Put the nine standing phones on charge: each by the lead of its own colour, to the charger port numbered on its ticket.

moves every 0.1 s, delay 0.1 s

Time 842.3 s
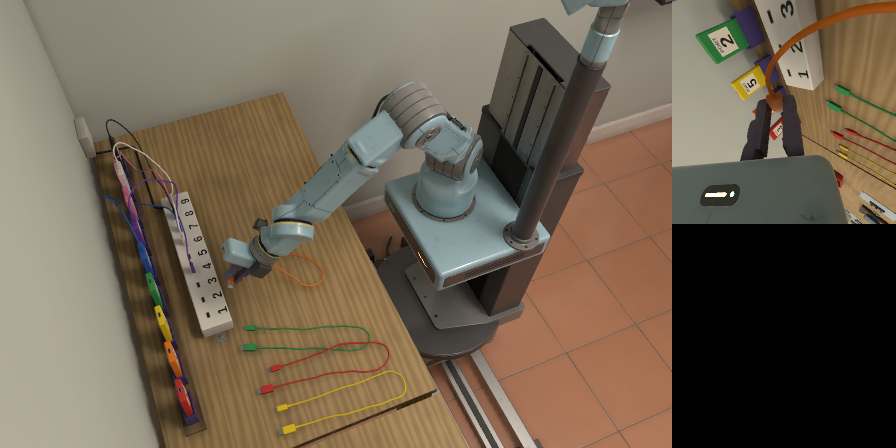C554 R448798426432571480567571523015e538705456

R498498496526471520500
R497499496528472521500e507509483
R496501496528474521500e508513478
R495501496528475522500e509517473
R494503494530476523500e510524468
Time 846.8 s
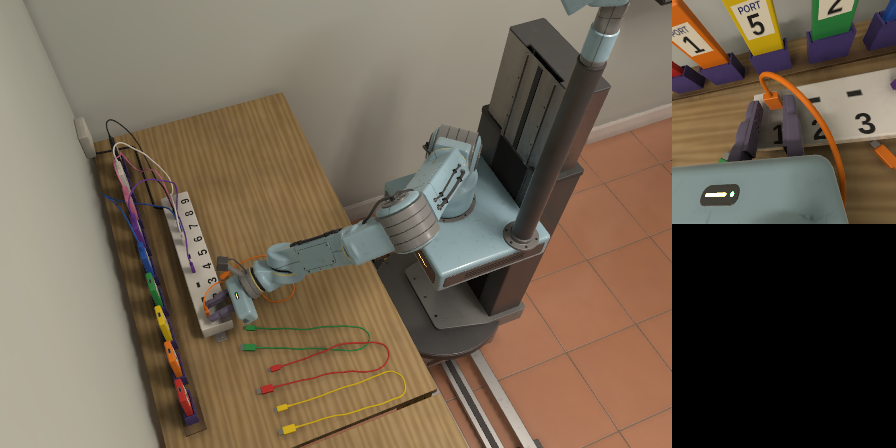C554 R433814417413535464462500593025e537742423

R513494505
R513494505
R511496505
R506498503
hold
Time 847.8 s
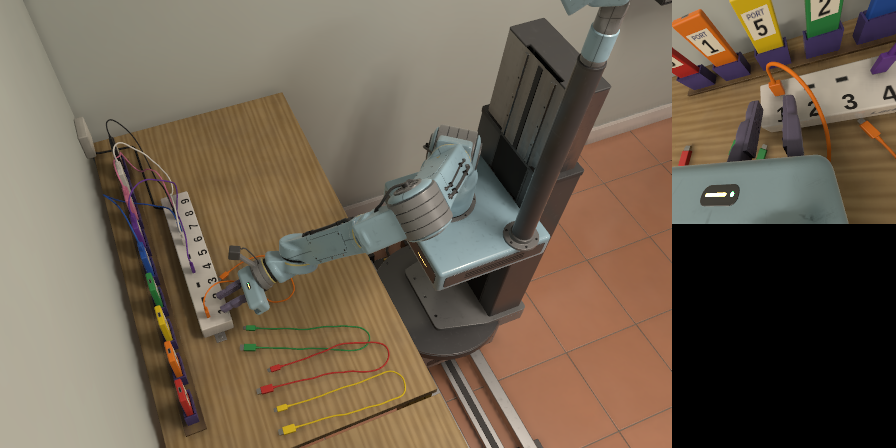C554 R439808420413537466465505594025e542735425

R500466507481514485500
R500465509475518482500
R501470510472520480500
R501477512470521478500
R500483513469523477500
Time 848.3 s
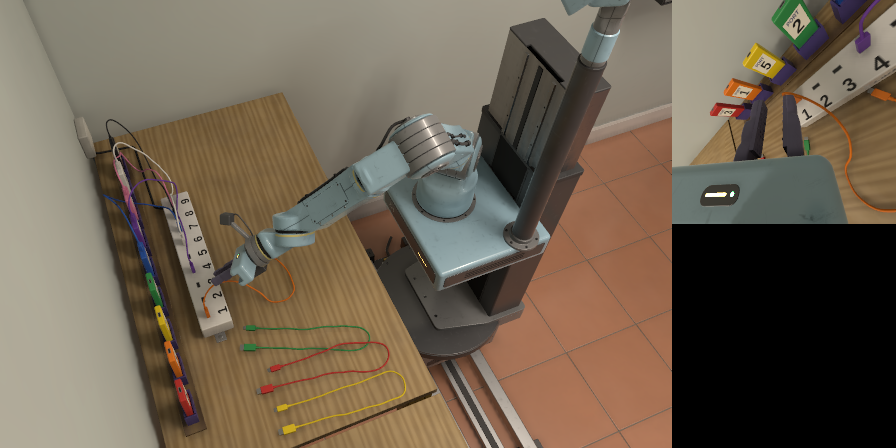C554 R440791425418551474504551586020e542712444

R501488514469525477500
R502494514470527477500
R501497515471528477500
R501502515472529477500
R501505515473531477500
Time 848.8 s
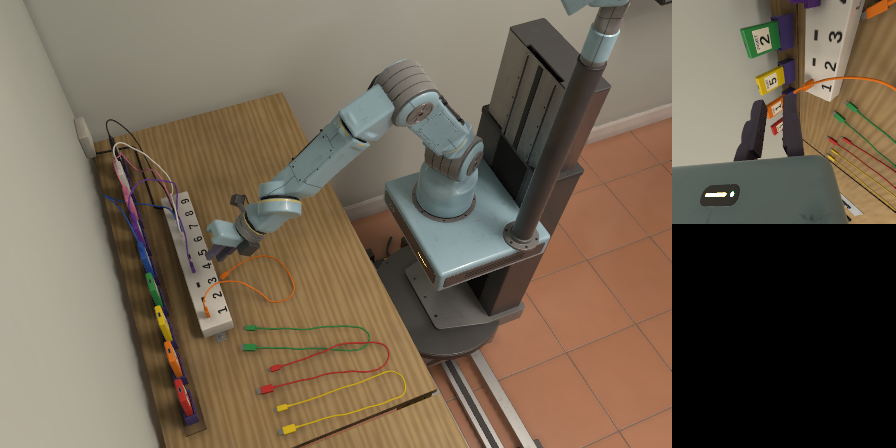C554 R440787433432570477564571528020e535700466

R502509514475531477500
R502513515477532476500e488503507
R501520516480531476500e486507500
R501526514482529477500e482511498
R501535514486526478500e477515497
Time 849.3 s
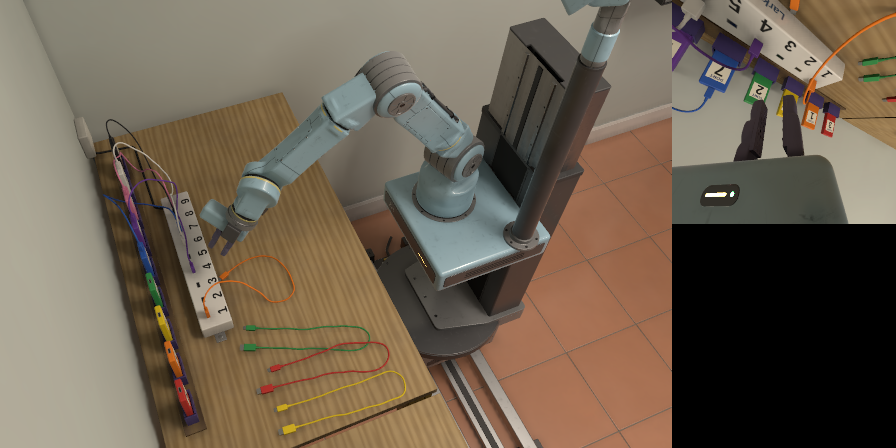C554 R441795441454586478583533456020e528701472

R502540512490521480500
R502540508494513484500
R501535506497506489500
R501525503499502494500
R501516502500500497500
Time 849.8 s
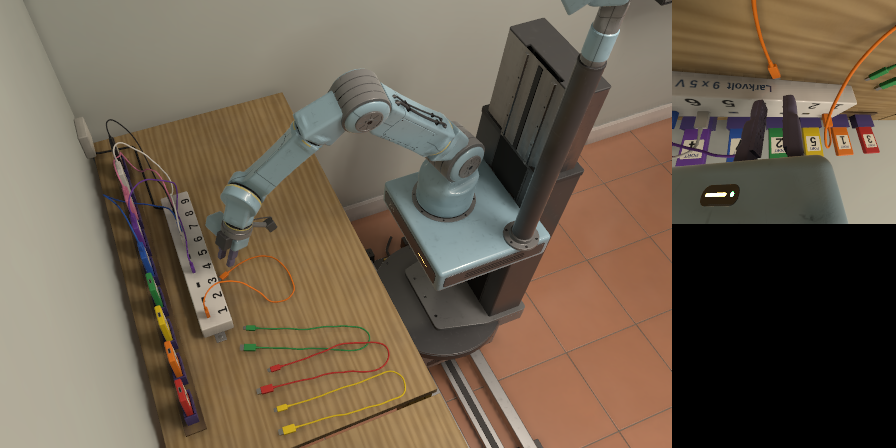C554 R442815446475594475572501430020e515710471

R501507501500500499500
hold
R500500500
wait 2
R499503500500499500500
R498507499
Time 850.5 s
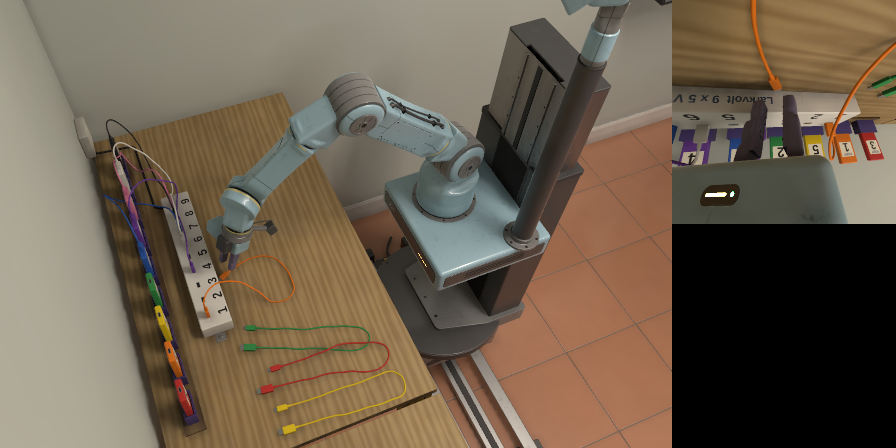C554 R442818446476594475572500430020e512713471

R496512498500499500500
R496515497500499500500
R496514498500499500500
R497512498
R498508498
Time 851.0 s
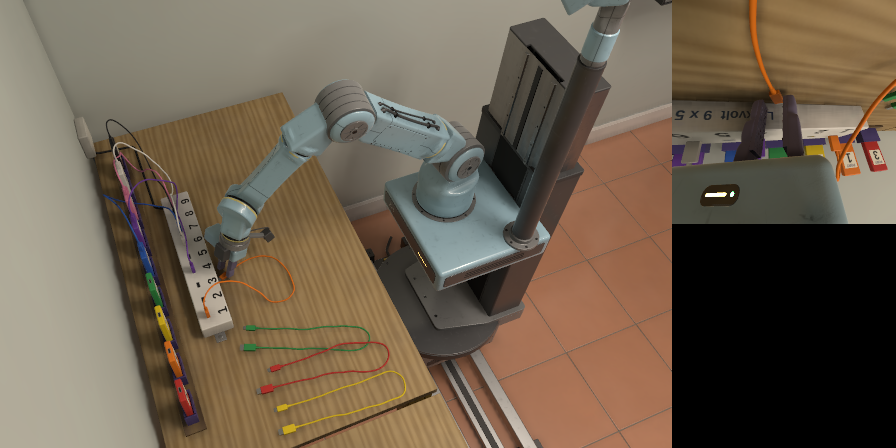C554 R440824445477594475573500432020e508717471

R499505499500500500480
R498502501
hold
R499500501
R499500501
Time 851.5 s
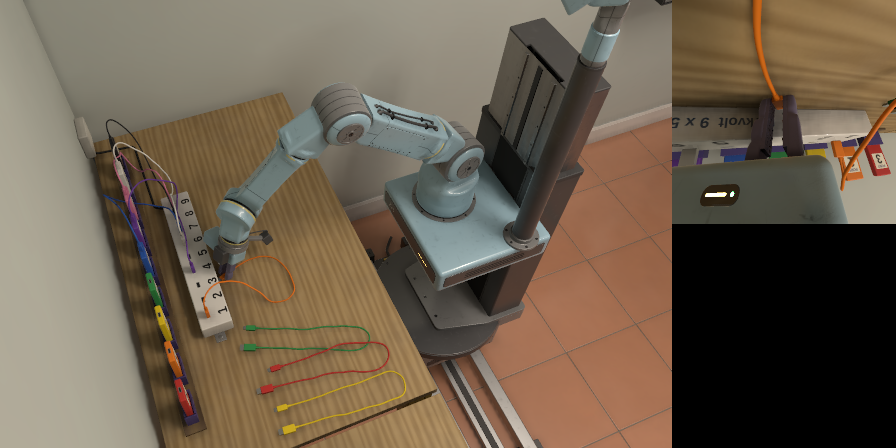C554 R439826445477594475573500432011e506719471

hold
hold
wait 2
R500494500
R500487500500499501500
R500476498500495503500
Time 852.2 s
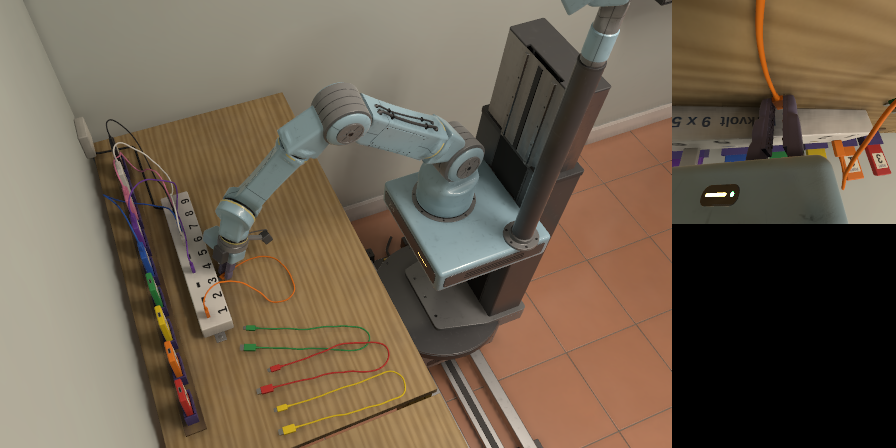C554 R439825446477594475573500432011e506718471

R500466497500491505500
R498456494501486509500e521479507
R497452491502481512500
R497454487503477514500
R496458485504475517500
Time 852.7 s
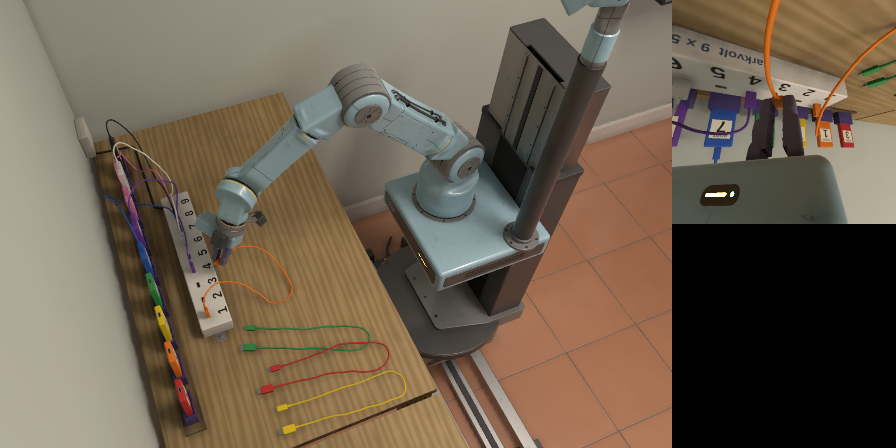C554 R438803442469590470587514453011e517706477

R496467481506474520500
R497473477508472522500
R497480473510471524500
R497485471512472525500
R497489471514474525500
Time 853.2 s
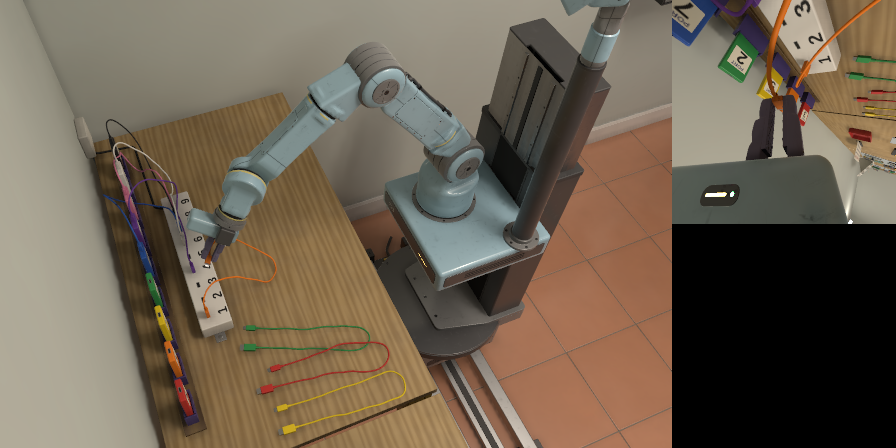C554 R437788431455581463587549501011e521702480

R498492470515475526500
R498495469516476526500
R499497469518478525500
R499498469520479526500
R498499469521481526500
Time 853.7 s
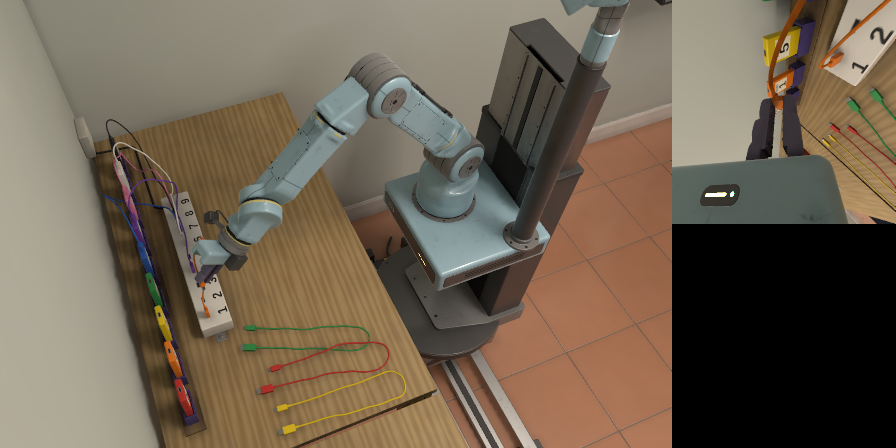C554 R435784415437566460542573554011e524704472

R496499470522482526500
R496499469523483526500e520519454
R495500470525485526500e522525450
R492501470526487526500e522531449
R486502472526489524500
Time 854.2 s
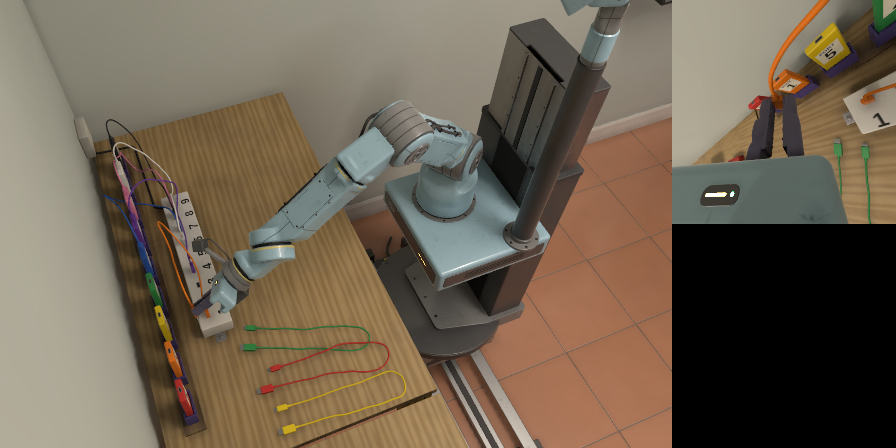C554 R433784398422549461485547587011e534713448

R480504475524491522500
R477509480518494516500
R476513487511497510500
R481513495505499505500
R489511498502499502500
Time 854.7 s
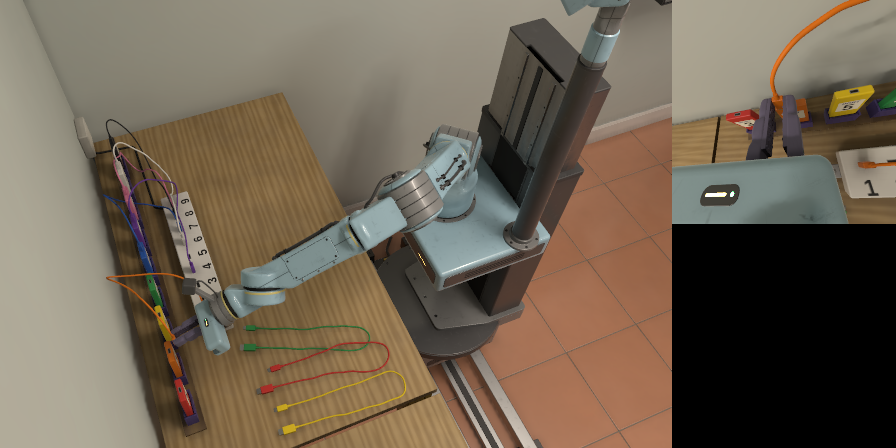C554 R422788385413534464463501593011e536736427

R497506499
hold
hold
hold
R499502501
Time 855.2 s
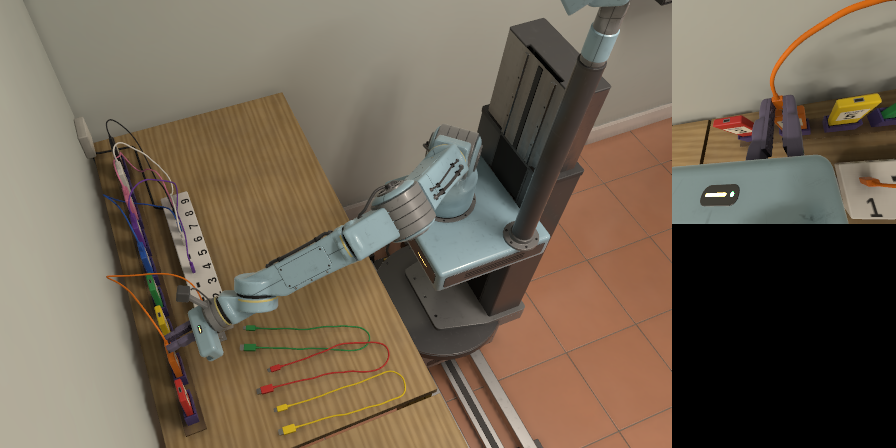C554 R420790384413534464462500592011e535738427

R498505501
R499506500
R500505500
R500504500
R500505500
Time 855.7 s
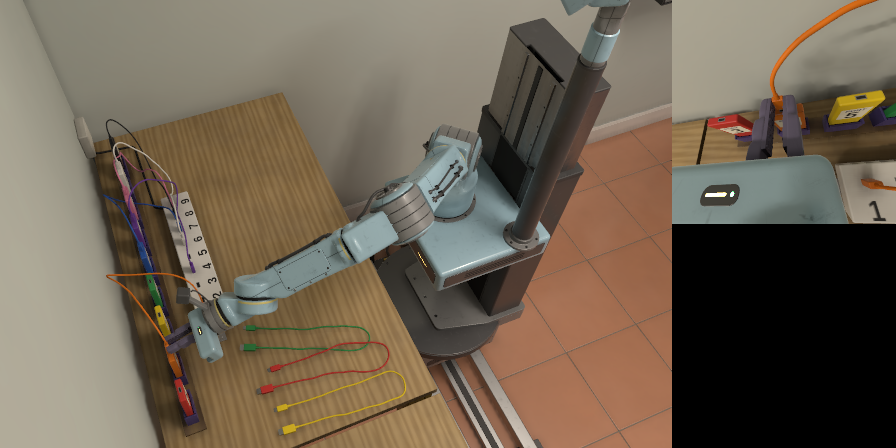C554 R420792385413534464462500592011e534739426

R500506500
R500509500
R500512500
R500515500
R500516500
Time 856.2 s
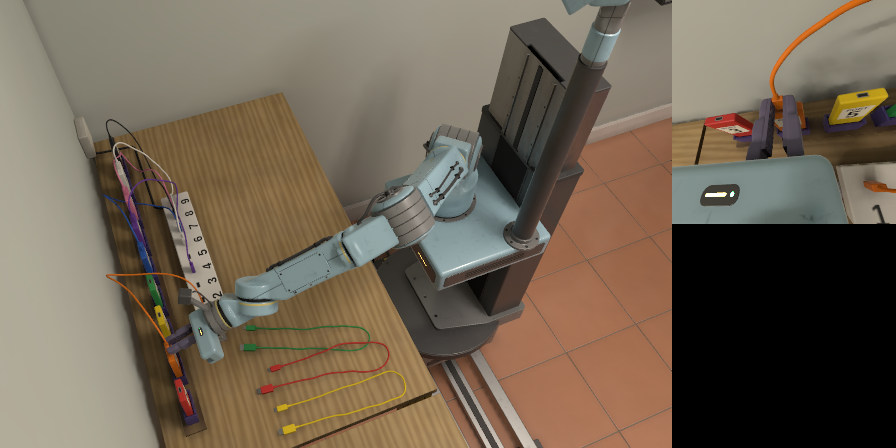C554 R420794385413532463462501592011e535741425

R499514500
R499515500
R499515500502501497500
hold
hold
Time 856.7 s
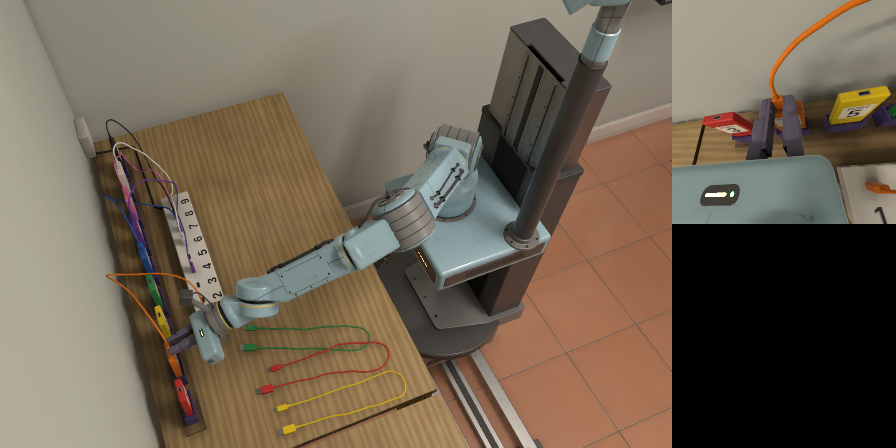C554 R420794385412531464462500592011e535742424

R499510500
R499505500
R499503500
R499501500501500498510
hold
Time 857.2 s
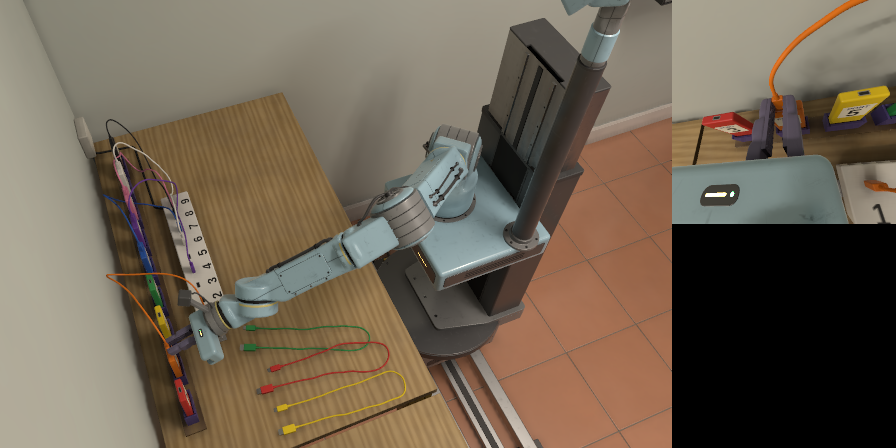C554 R420794385413533464462500593011e535741425

hold
hold
hold
R500500501
R500499503
R503499504
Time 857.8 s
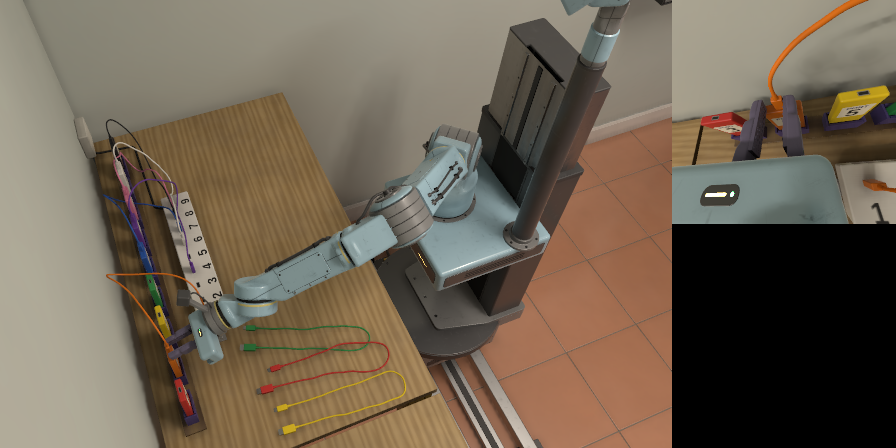C554 R420794385413534464462500593021e534741425

R506498503
R511496504
R513495505
R513495505
R510497505
